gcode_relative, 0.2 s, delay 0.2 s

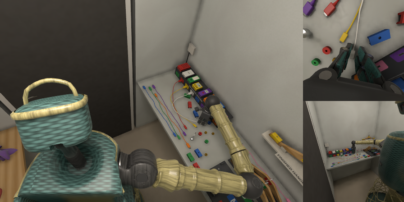R 495 -657 45, 0 0 -100, 87 -48 0, 20. Base. Camera -158 -211 1180, 58 -6 -81, -2 -100 6

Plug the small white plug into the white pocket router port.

G91 G1 X0.1 Y0.0 Z-12.5
